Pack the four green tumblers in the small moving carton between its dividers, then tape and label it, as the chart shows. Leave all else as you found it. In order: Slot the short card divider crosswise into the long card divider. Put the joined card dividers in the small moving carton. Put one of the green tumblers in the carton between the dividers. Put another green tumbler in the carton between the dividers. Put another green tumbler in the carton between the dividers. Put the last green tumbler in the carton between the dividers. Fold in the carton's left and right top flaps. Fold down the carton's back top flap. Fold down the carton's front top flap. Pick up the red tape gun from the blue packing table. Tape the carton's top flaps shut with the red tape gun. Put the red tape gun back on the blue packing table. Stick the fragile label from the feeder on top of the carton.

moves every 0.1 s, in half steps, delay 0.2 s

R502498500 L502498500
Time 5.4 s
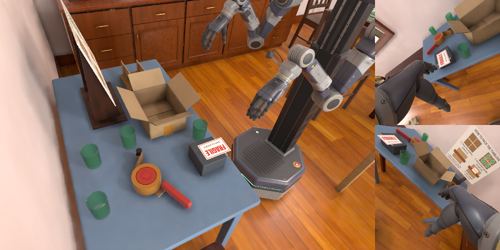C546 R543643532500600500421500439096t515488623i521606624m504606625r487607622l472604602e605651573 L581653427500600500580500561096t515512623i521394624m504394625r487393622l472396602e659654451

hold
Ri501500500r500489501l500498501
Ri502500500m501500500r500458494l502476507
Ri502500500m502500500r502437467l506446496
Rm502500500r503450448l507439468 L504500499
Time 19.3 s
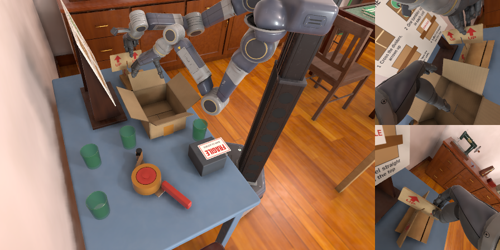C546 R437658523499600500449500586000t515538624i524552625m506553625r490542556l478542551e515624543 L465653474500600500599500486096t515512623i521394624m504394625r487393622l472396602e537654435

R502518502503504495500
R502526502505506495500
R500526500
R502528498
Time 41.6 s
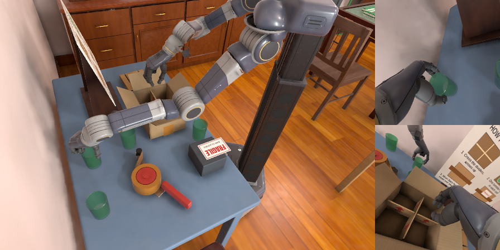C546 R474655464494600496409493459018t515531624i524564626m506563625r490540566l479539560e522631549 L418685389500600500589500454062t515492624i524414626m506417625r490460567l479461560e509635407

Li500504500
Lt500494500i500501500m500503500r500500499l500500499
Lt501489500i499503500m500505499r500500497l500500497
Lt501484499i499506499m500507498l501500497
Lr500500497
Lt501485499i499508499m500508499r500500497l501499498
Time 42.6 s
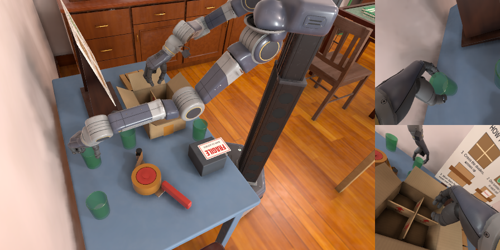C546 R474655464494600496409493459018t515531624i524564626m506563625r490540566l479539560e522631549 L418685389500600500589500454057t515489625i524417625m506418625r490460561l479460555e509635407

Lr500499497l500499498
hold
L504496503
Li500508500r500499499l500499498
hold
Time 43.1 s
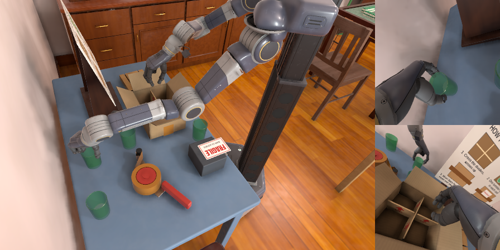C546 R474655464494600496409493459018t515531624i524564626m506563625r490540566l479539560e522631549 L418685389500600500589500454057t515489625i524417625m506418625r490459558l479459553e509635407

hold
R514500542500504498500 L502458500r499499499
R524500581500510498500 L502420500
R529500596500512498500e555520561 L503400505
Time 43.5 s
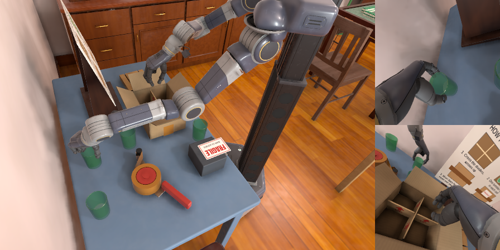C546 R475655467495600496408493460018t515531624i524564626m506563625r490540566l479539560e524632551 L418683389500600500589500454057t515490625i524417626m506418625r490458557l478458551e509635407

R529500596500510498500e557514559 L503400505
R527502594503510496500e560514554 L502396500
R526502591503510496500e565514549 L502396500500500498500
R526502591503510496500e570512545 L502394500
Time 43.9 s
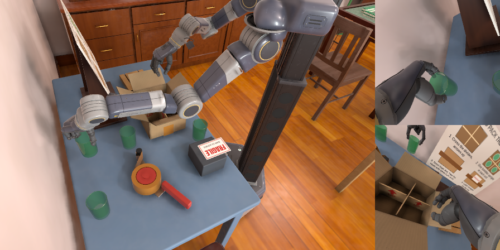C546 R480655485495600496406494467018t515531624i524564626m506563625r490540566l479539560e534635562 L418664389499600500589501454057t515490625i524417626m506418625r490458556l478458551e507632407

R528502592503512496500e573510542 L507394506
R528502592502512498500e574506538 L523398519
R523502593500510498500e575502532 L538410533
R510500590501510496500e559494529 L558436547
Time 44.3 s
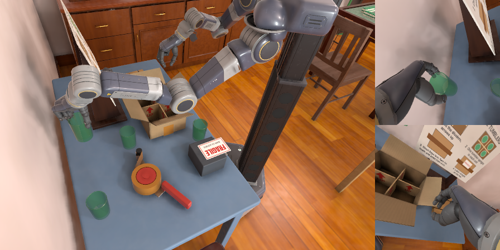C546 R486656508497600498403497476018t515531624i524564626m506563625r490540566l479539560e554639574 L420638390500600500589500454057t515490625i524417626m506418625r490458556l478458551e501624405

R490500584503512496500e536488524 L574464558
R471502578503514496500e512486519 L582486564
R464502566503512496500e497486516 L584496567
R476500538e494490511 L584500567
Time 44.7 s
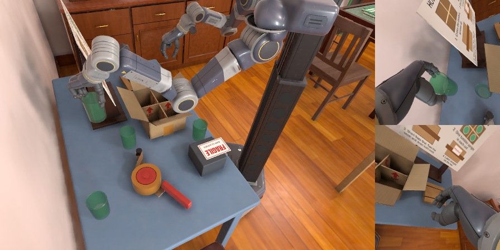C546 R484657526499600499401499485018t515531624i524564626m506563625r490540566l479539560e564637579 L435629402499600499589500454057t515490625i524417626m506418625r490458556l478458551e505631411

R494500511500502500500 L584500567
R502498500 L584500567e541538511
L582498566e549536470
L579500570e549528451
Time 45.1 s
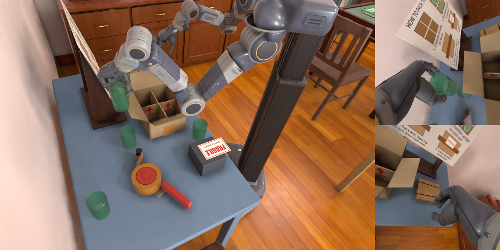C546 R481657531501600500401500488018t515531624i524564626m506563625r490540566l479539560e563636580 L453629417499600499589500454057t515490625i524417626m506418625r490458556l478458551e514641417

L574502577e540520457
L566502585502502498500e526512475
L556500592e510506490
L547500598e497500505
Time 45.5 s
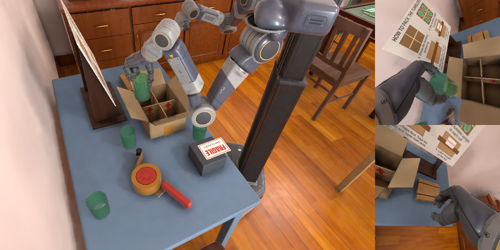C546 R481657531500600500401500488018t515531624i524564626m506563625r490540566l479539560e563636580 L467629431500600499589500454057t515490625i524417626m506418625r490458556l478458551e521645409

L538500600e486496519
L530498600e477492532
L524500599e475492540
L521514594e490500539
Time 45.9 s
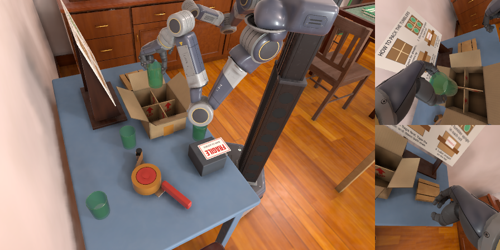C546 R481657531500600500401500488018t515531624i524564626m506563625r490540566l479539560e563636580 L476629453500600499589500454057t515490625i524417626m506418625r490458556l478458551e521645410

L519532584e510510531
L513558554e540528513
L509576526
L505584507
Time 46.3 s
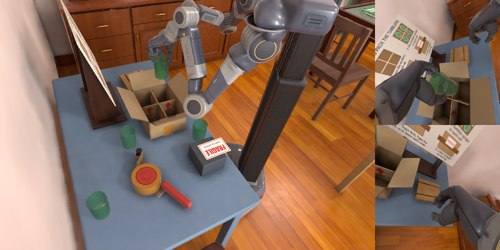C546 R481657531500600500401500488018t515531624i524564626m506563625r490540566l479539560e563636580 L480634473500600500588500453057t515490625i524417626m506418625r490458556l478458551e519645418

L502580498
L503548496
L502514498
hold
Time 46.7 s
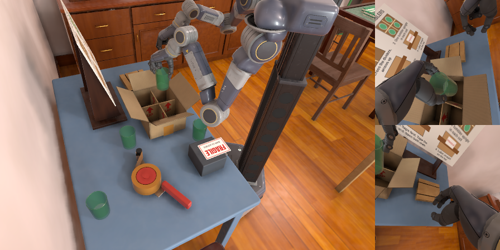C546 R481657531500600500401500488018t515531624i524564626m506563625r490540566l479539560e563636580 L481653475500600500588500453057t515490625i524417626m506418625r490458556l478458551e538654418

hold
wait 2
L501498496
R503500496
hold
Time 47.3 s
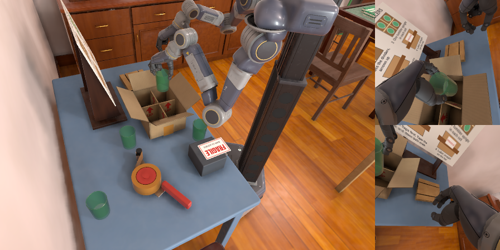C546 R481657531500600500401500488018t515531624i524564626m506563625r490540566l479539560e563636580 L480653475500600500589500453057t515490625i524417626m506418625r490458556l478458551e538654418

hold
hold
L503524496495500503500
L501554496493500505500
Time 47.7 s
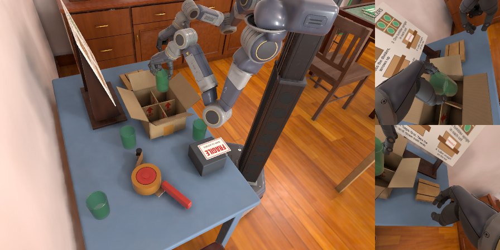C546 R481657531500600500401500488018t515531624i524564626m506563625r490540566l479539560e563636580 L480653475500600500589500453057t515490625i524417626m506418625r490458556l478458551e538654418

L500572498
L502580498
L502586498
L502582498
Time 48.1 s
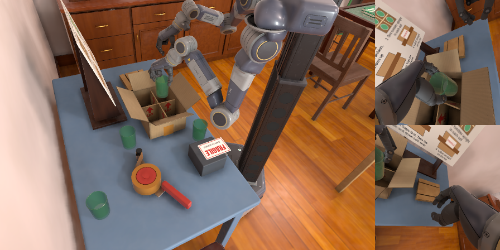C546 R481657531500600500401500488018t515531624i524564626m506563625r490540566l479539560e563636580 L480663474499600497589500454057t515490625i524417626m506418625r490458556l478458551e548657418

L502564498
L500542498
L500520498
L502504498
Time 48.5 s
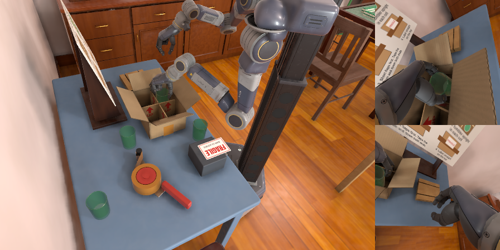C546 R481657531500600500401500488018t515531624i524564626m506563625r490540566l479539560e563636580 L480681474499600497588500453057t515490625i524417626m506418625r490458556l478458551e562658421

hold
hold
Lt501489499i499506499m500505499
Lt500496500i500502500m500502500
Lt500501500i500499500m500499500
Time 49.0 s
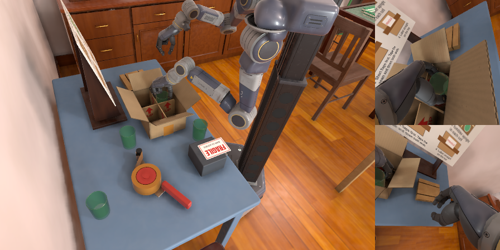C546 R481657531500600500401500488018t515531624i524564626m506563625r490540566l479539560e563636580 L480683474498600497589500453057t515490625i524417626m506418625r490458556l478458551e564658421

Lt500502500i500498500m500498500
Lt500503500i500497500m500497500
hold
hold
